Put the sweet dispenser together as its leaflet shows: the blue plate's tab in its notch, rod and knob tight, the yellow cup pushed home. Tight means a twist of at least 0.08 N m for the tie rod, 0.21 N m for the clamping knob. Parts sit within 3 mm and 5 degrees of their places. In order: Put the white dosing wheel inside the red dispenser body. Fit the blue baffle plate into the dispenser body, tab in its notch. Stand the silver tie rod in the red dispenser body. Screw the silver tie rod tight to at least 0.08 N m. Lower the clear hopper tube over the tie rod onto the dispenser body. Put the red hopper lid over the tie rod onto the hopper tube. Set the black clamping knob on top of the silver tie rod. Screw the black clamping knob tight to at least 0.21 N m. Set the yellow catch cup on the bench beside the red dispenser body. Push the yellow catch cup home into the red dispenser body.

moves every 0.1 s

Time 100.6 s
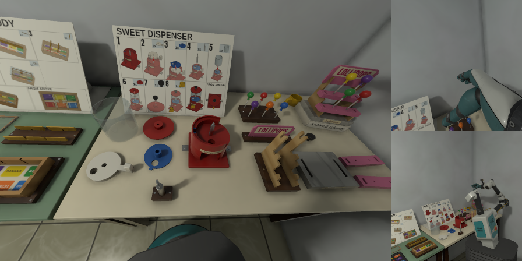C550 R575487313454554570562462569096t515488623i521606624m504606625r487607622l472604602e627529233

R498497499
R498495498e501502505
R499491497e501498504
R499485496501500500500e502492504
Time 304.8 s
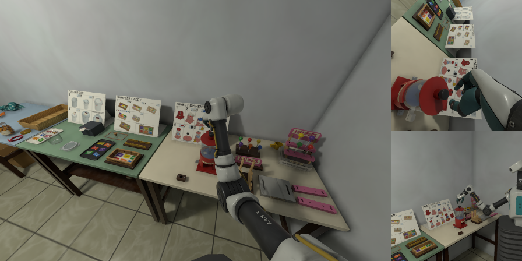C536 R523592391525591533421499561015t515526624i515568625m506543573r490540565l478539559e532603308

Rm500501501
hold
R498498498
hold
hold
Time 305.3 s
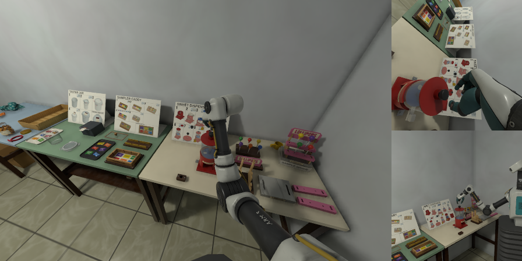C536 R523592391525591533421499561017t515524624i515569625m506543574r490540566l478539560e532603308

hold
B500499501
B501492505
B504480512
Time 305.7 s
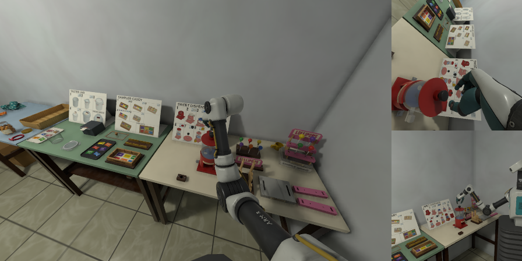C536 R523592391525591534420499561017t515524625i515569625m506543574r490540566l478539560e533603308

B506467520
B508457525
B510450529
B510448530
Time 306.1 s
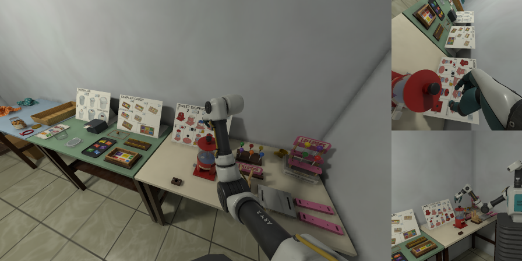C536 R523592391525591533421499561017t515524625i515569625m506543574r490540566l478539560e531603307

B510450530
B508456527
B507465522
B504477514
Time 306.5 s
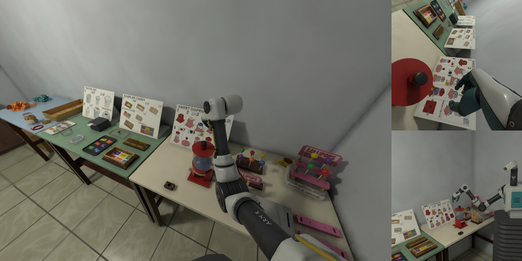C536 R521592391524591533421499561017t515524625i515569625m506543574r490540566l478539560e529603306

B502490506
hold
hold
hold
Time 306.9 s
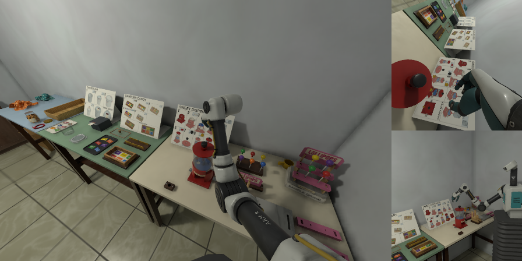C536 R522592391525591534420499561017t515524625i515569625m506543574r490540566l478539560e532603308

hold
hold
hold
hold
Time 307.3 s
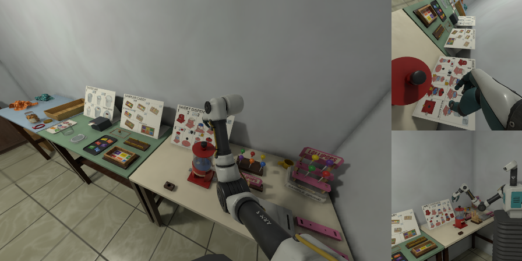C536 R523592391525591533421499561017t515524625i515569625m506543574r490540566l478539560e532603308

hold
hold
hold
R512504495500502500500
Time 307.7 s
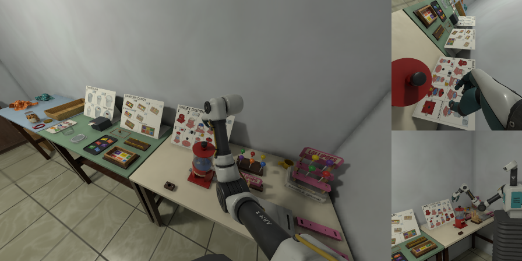C536 R523592391525591533421499561017t515524625i515569625m506543574r490540566l478539560e532603308

R525510491500504500500
R541517486500508500500
R551520483500511500500
R558523482500513500500
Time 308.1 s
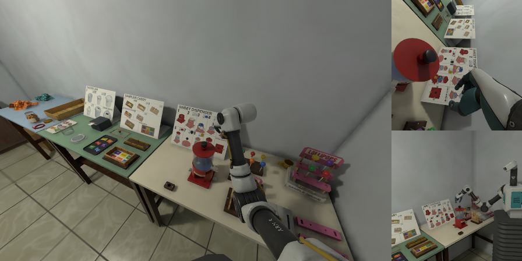C536 R540600386528591530428499570017t515524625i515569625m506543574r490540566l478539560e547610303

R559524484500515500500
R559525487500517500500
R558525489500518500500
R559525491500519500500
